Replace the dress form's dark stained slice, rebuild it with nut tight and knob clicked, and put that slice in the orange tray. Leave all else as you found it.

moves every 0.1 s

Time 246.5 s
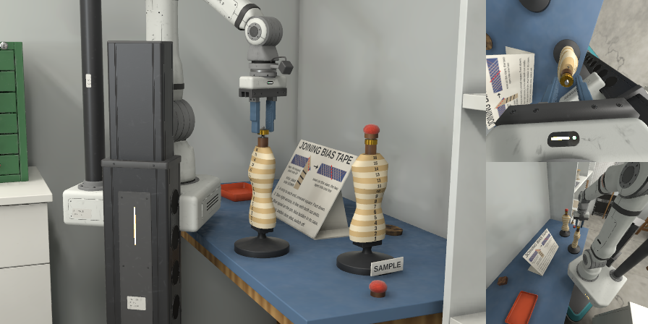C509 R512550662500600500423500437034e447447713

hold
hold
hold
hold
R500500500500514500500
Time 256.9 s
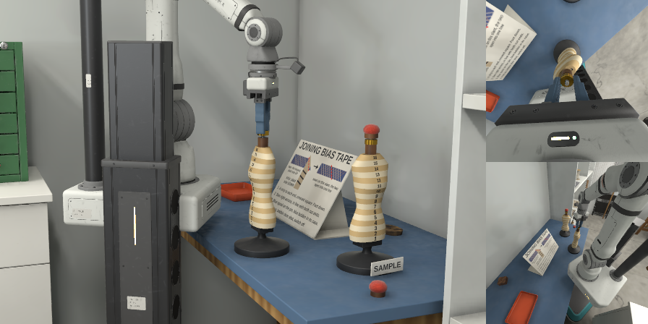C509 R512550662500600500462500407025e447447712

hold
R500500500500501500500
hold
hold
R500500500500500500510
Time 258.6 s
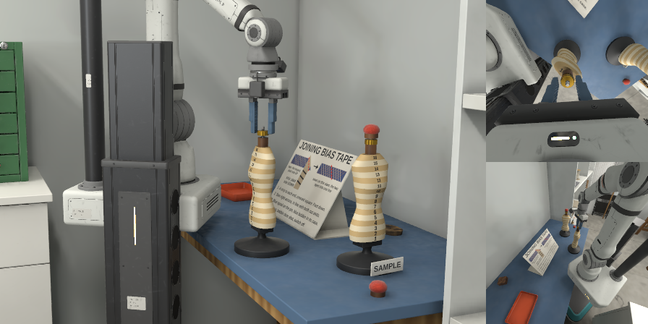C509 R512550662500600500595500467033e447447712

R500500500500438500500
R500500500500437500500
R500499500500437500500
R500499500500437500500
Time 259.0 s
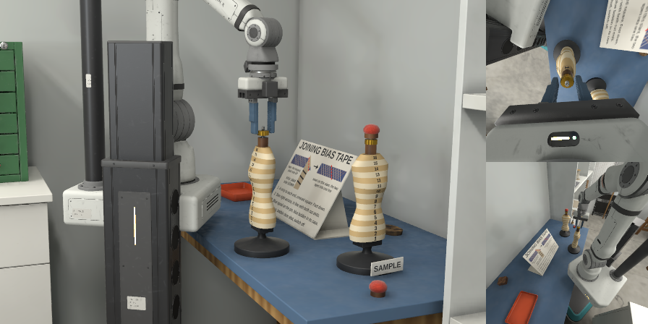C509 R512550662500600500590500544033e447447712

R500500500500438500500
R500500500500438500500
R500500500499437500500
R500500500499437500500
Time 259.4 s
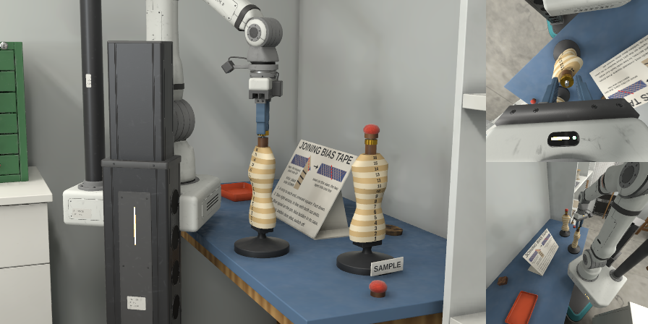C509 R512550662500600500511500599033e447447712

R500500500500437500500
R500500500500438500500
R500500500500438500500
R500500500500437500500
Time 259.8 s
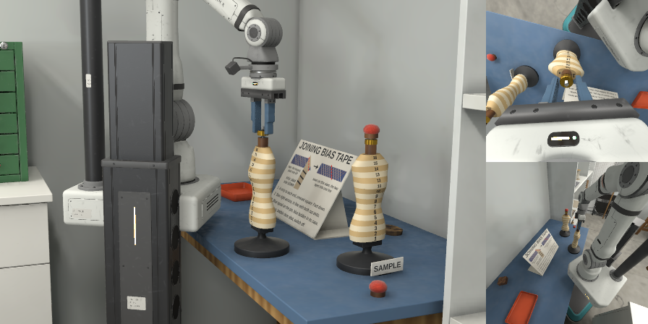C509 R512550662500600500429500570033e447447712

R500500500500437500500
R500500500499437500500
R500499500499437500500
R500499500500438500500
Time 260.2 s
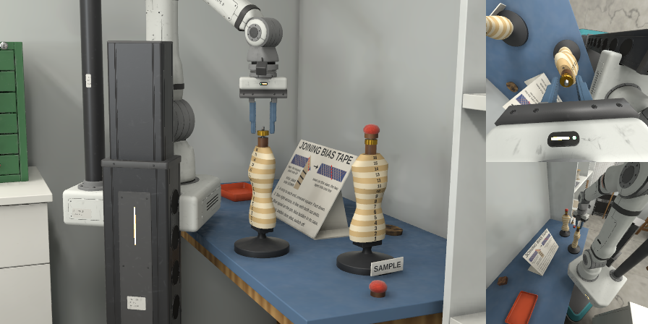C509 R512550662500600500401500488033e447447712

R500500500500438500500
R500500500500451500500
R500500501500474500500
hold
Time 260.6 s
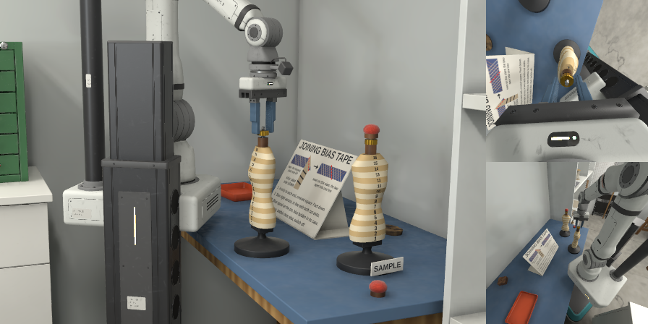C509 R512550662500600500423500437033e447447712

hold
hold
R500500500500500500467
hold
hold
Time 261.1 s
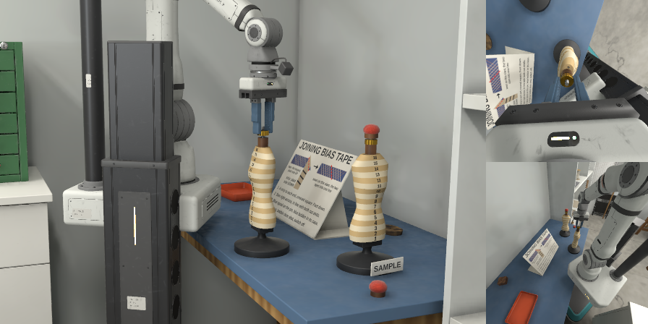C509 R512550662500600500423500437026e447447712

hold
hold
hold
R500500500500514500500
R500500500500538500500
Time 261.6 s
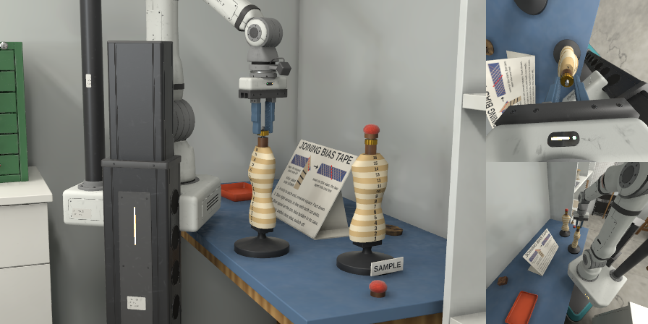C509 R512550662500600500419500442025e447447712

R500500500500556500500
R500500500500561500500
R499500500500562500500
R499500500500563500500
